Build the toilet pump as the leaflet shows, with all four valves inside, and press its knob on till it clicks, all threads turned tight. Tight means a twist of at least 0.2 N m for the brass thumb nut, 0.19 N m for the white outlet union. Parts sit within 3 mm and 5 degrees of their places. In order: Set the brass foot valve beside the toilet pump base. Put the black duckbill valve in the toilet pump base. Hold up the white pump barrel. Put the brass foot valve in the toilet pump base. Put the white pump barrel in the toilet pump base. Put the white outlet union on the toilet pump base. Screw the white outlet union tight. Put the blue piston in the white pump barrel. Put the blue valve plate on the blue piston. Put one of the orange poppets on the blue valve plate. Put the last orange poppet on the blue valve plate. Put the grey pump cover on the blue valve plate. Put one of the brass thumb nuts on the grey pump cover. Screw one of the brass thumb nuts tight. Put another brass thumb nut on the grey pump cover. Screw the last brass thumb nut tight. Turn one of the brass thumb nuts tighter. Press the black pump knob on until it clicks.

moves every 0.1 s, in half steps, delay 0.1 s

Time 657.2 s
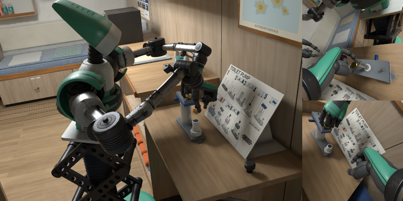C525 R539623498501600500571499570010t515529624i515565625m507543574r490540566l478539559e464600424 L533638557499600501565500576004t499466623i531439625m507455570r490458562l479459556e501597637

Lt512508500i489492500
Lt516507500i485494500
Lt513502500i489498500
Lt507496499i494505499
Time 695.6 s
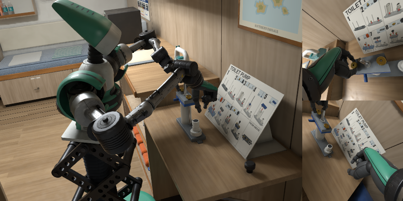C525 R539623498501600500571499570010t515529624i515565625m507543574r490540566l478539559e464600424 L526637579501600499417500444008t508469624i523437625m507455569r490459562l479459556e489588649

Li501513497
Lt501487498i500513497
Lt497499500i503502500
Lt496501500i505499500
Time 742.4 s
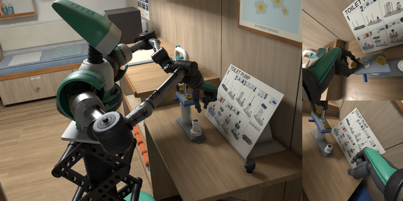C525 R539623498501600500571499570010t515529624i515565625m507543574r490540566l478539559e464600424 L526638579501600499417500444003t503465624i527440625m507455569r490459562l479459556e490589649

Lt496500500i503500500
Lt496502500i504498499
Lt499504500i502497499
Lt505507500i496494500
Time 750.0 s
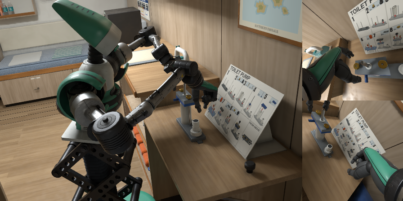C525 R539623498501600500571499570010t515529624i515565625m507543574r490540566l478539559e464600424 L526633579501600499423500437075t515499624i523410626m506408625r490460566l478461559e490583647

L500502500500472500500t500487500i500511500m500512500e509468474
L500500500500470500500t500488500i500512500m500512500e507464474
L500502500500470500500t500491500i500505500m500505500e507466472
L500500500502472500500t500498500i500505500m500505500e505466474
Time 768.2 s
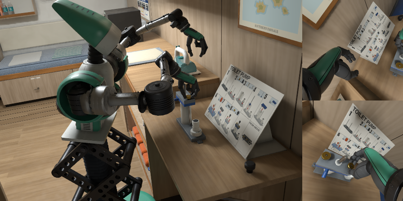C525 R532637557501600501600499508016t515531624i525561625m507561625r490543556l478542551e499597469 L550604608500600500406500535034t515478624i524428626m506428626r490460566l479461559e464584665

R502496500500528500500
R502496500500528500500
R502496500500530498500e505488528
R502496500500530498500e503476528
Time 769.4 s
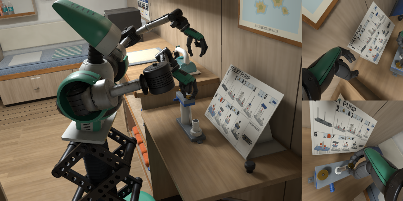C525 R532637558501600501586500449016t515531624i525561625m507562625r490543556l478542551e499582486 L550604608500600500407500535034t515478624i524428626m506428626r490460566l479461559e463584665

R504496498500518500500 L500502500
R504494498500508500500
hold
hold
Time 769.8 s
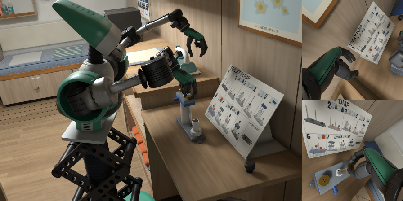C525 R532637558501600501581500441016t514531624i525561625m507562625r490543556l478542551e499580488 L550604608500600500407500535034t515478624i524428626m506428626r490460566l479461559e464585665

hold
R500500500500500500500
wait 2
Rt510532486i496484494
R502498498t506520493i497490497m499492497
R502496498t501504499i500498499m500498499
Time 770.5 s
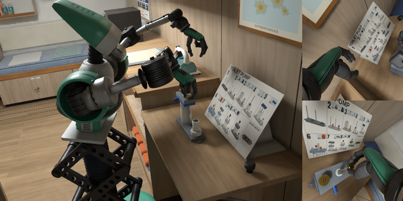C525 R532637558501600501581499441016t515531624i524561625m507562625r490543556l478542551e499580488 L550604608500600500407500535034t515478624i524428626m506428626r490460566l479461559e464585665

R502494496t500499500i501500500m500501500
Rt500499500i501501500m500502500
Rt500499500i500502500m500502500
Rt500500499i500503500m500503500
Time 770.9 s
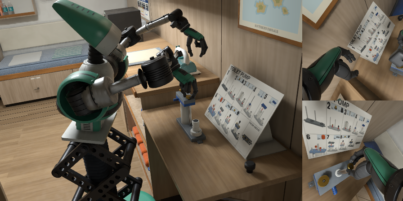C525 R532636557501600501581499441020t514527625i525562625m507563625r490543556l478542551e499580487 L550604608500600500406500535034t515478624i524428626m506428626r490460566l479461559e464585665

R500500500500498500500t500495499i500508500m500507500r500499502l500499502
Rt501494499i499507500m500506500r500497504
Rt501495500r500498506l501498506
R500500500500498500500t501499500i499502500r500499504l501499503
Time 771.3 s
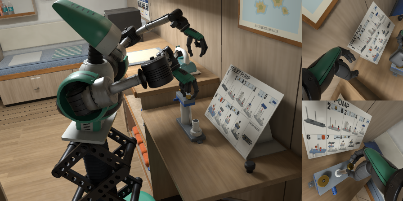C525 R532636557501600501581499442033t515522624i524569625m507570625r490541559l478541553e499580487 L550604608500600500407500535034t515478624i524428626m506428626r490460566l479461559e464585665

R500498500500490500500r500500502l501497504
R500498500498470500500r500500502l501499503
R500500500500446500500
R498502500500418500500t500501501r500500502e491496426
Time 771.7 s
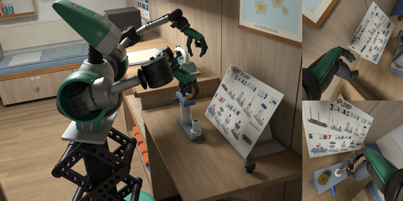C525 R532636557501600500588499453033t515522624i524570625m507571625r490540563l479538558e499580483 L550604608500600500407500535034t515478624i524428626m506428626r490460566l479461559e464585665

R498500500500398500500r500500502l500500501
R498498500500388500500r500500502l500500501
R498500500500386502500e480526405
R500502500500386502500r500500501
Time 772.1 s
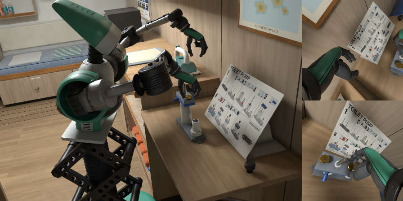C525 R532636558501600500599499511033t515523625i524570625m507571625r490540565l479539559e497581469 L550604608500600500407500535034t515478624i524428626m506428626r490460566l479461559e464584665

R500500500500394500500
R500498500502416500500
R500498500502442500500
R500498502502468500500
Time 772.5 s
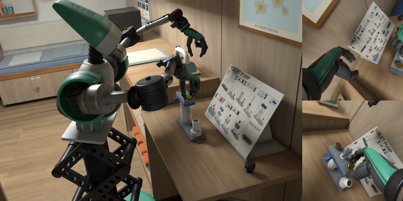C525 R532636557501600499569500573033t515523625i524570625m507571625r490540566l479539559e494588457 L550604608500600500406500535034t515478624i524428626m506428626r490460566l479461559e464585665

hold
R498500500
hold
hold
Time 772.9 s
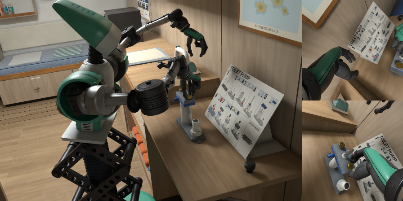C525 R532636558502600500558499582033t515523625i524570625m507571625r490540566l479539559e493590456 L550604608500600500406500535034t515478624i524428626m506428626r490460566l479461559e464585665

hold
R500500500t500506500i500496500m500496500
R500502500t500511500i500490500m500490500
R500502500500502500500t500513500i500488500m500488500e500494502
Rt500503499i500498500m500499500e500494502
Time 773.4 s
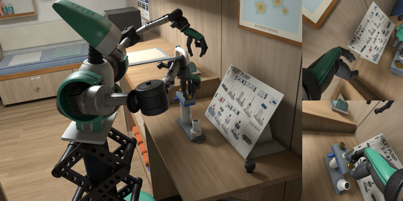C525 R532637557501600500558499582021t515529625i524564625m507565625r490540566l479539559e493590455 L550604608500600500407500535034t515478624i524428626m506428626r490460566l479461559e464585665

Rt501513495i499498498m499499497r500500499l500500499
Rt502524490i498493496m499493495r500500497l500500497
R500498500500502500500t504531486i498488495m499488494l501500497
Rt504529488r500500497
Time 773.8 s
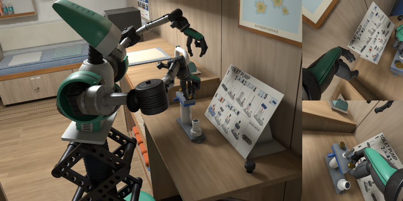C525 R532637557501600500558499581018t515531624i524563625m506563624r490540565l479539558e493589455 L550604608500600500407500535034t515478624i524428626m506428626r490460566l479461559e464585665

Rt504529488i498486495m500487495r500500497l501501497
R502496504500504500500
R502496502502512500500r500500497
R502496502502522500500t504530487m499488495r500500497l500500498
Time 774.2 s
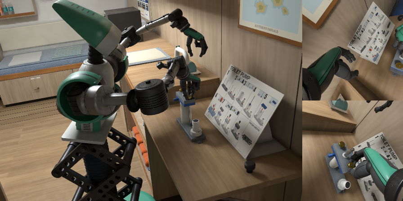C525 R532637557501600500560499580016t515531624i524562624m507563624r490540561l479540554e493589456 L550604608500600500407500535034t515478624i524428626m506428626r490460566l479461559e464585665

R502496502500528498500
R502496502500530498500
R502496502500530498500r500501498l500501499
R502496502500530500500e503482516
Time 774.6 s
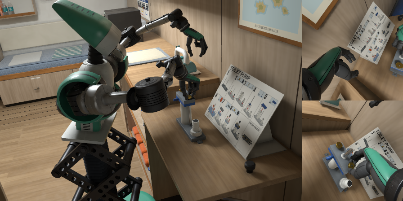C525 R532637557501600500572499569016t512532624i524562624m506563624r490540558l479540553e493587457 L550604608500600500406500535034t515478624i524428626m506428626r490460566l479461559e464585665

R504496502500530500500t509530487i497488496m500487494l500501499
R504496500500530500500r499501499l500501499
R504496500500530498500
R502496500500530498500
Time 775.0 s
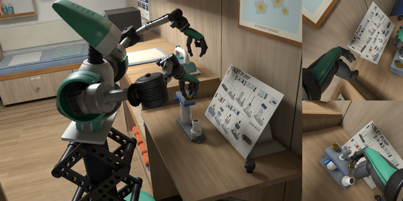C525 R531637558501600500584499554016t511532624i524562624m506564624r490541557l478541552e494585459 L550604608500600500406500535034t515478624i524428626m506428626r490460566l479461559e464585665

R504496500500530500500t510530487r500502499
R504496500500528500500
R504496500500522498500
R504496500500516498500t511530487
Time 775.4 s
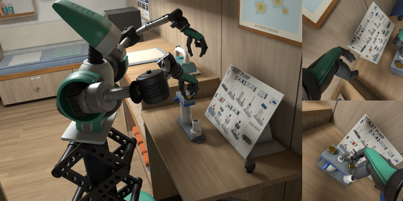C525 R531637558501600500594499535016t511532624i524562625m507564624r490543556l478541551e495583464 L550604608500600500406500535034t515478624i524428626m506428626r490460566l479461559e464585665

R504496500500512500500e500486508
R504496500500512500500
R504496500500512500500
R504496500500512498500t511530487i498487495
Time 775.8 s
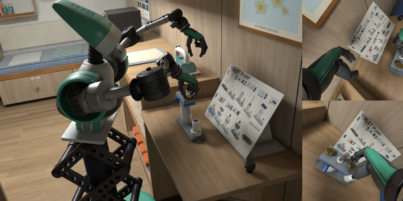C525 R531637558501600500596499528016t512532624i524562625m507564624r490543556l478541551e496582465 L550604608500600500407500535034t515478624i524428626m506428626r490460566l479461559e464585665

R502496500500512498500
R502496500500510500500
R504496500500510500500
R504496500500512500500t512531487m499486494
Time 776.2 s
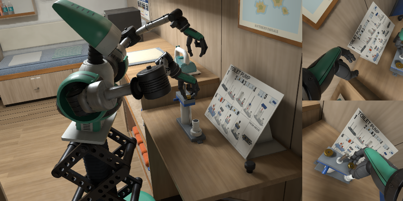C525 R531637558501600500598499522016t513532624i525562624m507563624r490543556l478541551e496581467 L550604608500600500406500535034t515478624i524428626m506428626r490460566l479461559e464585665

R502496500500512498500
R502496500500512500500
R502496500500510500500
R502496500500510500500
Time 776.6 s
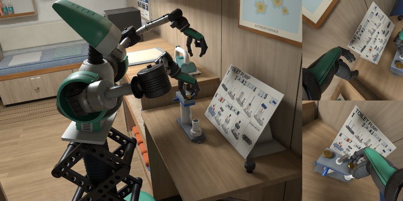C525 R531637557501600500599499516016t514531624i525562624m507563624r490543556l478541551e496581468 L550604608500600500407500535034t515478624i524428626m506428626r490460566l479461559e464585665

R502496500500510498500
R504496500502512498500
R504496500502512500500
R504496500500512500500t512531486i496486495
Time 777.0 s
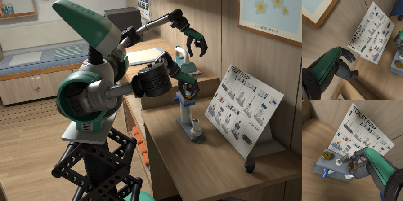C525 R532637557501600501600499509016t514531624i525562624m507563624r490543556l478541551e497581470 L550604608500600500407500535034t515478624i524428626m506428626r490460566l479461559e464585665

R502496500500512500500
R502496500500512498500
R502496500500510498500
R502496500500510500500
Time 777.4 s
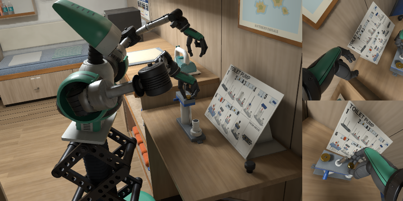C525 R532637557501600500600499502017t516531624i523563625m507563624r490543556l478541551e497580471 L550604608500600500407500535034t515478624i524428626m506428626r490460566l479461559e464585665

R502496500500512500500
R504496500500512500500
R504496500500512498500
R502496500500512498500
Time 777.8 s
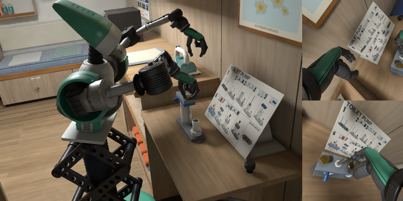C525 R532637557501600500600499496017t516531624i523563625m507563624r490543556l478541551e497580473 L550604608500600500406500535034t515478624i524428626m506428626r490460566l479461559e464585665

R502496500500512500500
R504496500500510500500
R502496500500510500500
R502496500500512498500
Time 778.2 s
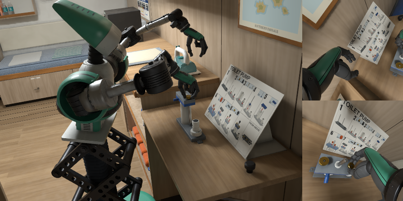C525 R532637557501600500599499490017t516531624i523563625m507563624r490543556l478541551e498580474 L550604608500600500406500535034t515478624i524428626m506428626r490460566l479461559e464585665

R504496500500512500500
R504496500500512500500
R502496500500512500500
R502496500500512498500
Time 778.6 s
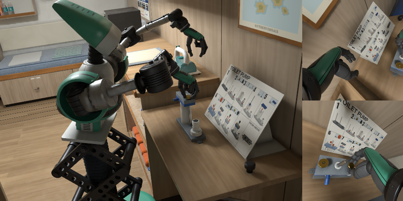C525 R531637557501600500598499482017t516531624i523563625m507563624r490543556l478541551e498580477 L550604608500600500406500535034t515478624i524428626m506428626r490460566l479461559e464585665

R502496500500510498500
R502496500500512500500e499492512
R504496500500518500500
R504496500500524500500
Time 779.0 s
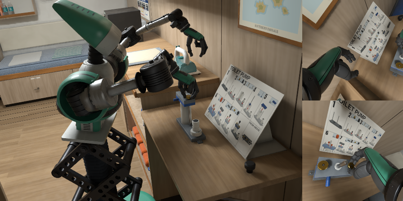C525 R531637557501600500597499477017t516531624i523563625m507563624r490543556l478541551e498580478 L550604608500600500407500535034t515478624i524428626m506428626r490460566l479461559e464585665

R502496500500522498500
R502496500500518498500
R502494498500514500500
R502496498500512500500t506530487
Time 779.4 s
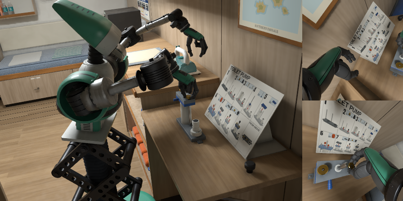C525 R532637558501600500593499464016t518532624i523562625m507563624r490543556l478541551e498580481 L550604608500600500406500535034t515478624i524428626m506428626r490460566l479461559e464585665

R498496496500510500500t494521491m499486493
R492496496500510500500t490511496i499489496m499488495
R490496498500518500500
R490498498500524500500
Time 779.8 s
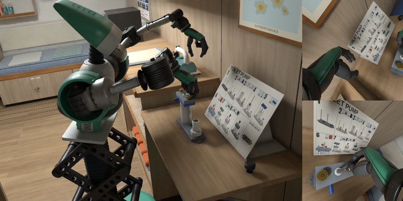C525 R533637558502600501591499458000t528552616i522558623m506558623r490543556l478541551e499580483 L551604608500600500407500535034t515478624i524428626m506428626r490460566l479461559e464585665

R490498500500528500500t492511495i499487496m499488495
R492500500500526502500
R492500502500518502500t492510495e499496520
Rt492509496m500490496
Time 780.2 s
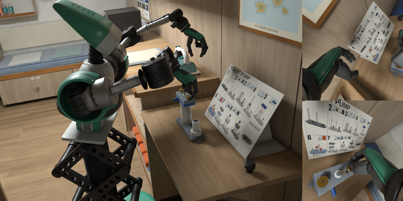C525 R533636557502600501582499442000t527553617i523559625m505557623r490543556l478541551e499581487 L550604608500600500407500536034t515478624i524428626m506428626r490460566l479461559e464585665

Rt491506498i498489496m500491497
Rt491505499m500492497
Rt490502500i499491497m500493497
R498500500500500500500m500494497
hold
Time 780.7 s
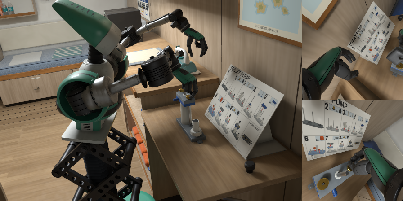C525 R533636557502600501579499439000t527553618i522559625m506557624r490543556l478541551e499580488 L550604608500600500407500535034t515478624i524428626m506428626r490460566l479461559e464584665

hold
hold
R498498500500500500500
hold
R498500500
